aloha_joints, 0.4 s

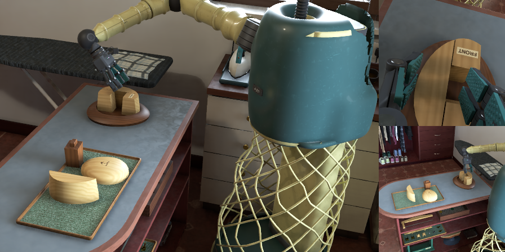R joints 115 82 52 97 124 98 -121, 531 -555 933, -45 43 -78, 71 70 -3, 64. Torso joints 654. Base. Camera 1285 1393 1917, -43 -75 -50, -88 47 5
[2.007, 1.426, 0.911, 1.700, 2.163, 1.715, -2.111, 0.57, 0.654, 0.000, 0.000, 0.000]

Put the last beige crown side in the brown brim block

[2.054, 1.332, 0.911, 1.785, 2.110, 1.567, -1.614, 0.59, 0.654, 0.000, 0.000, 0.000]
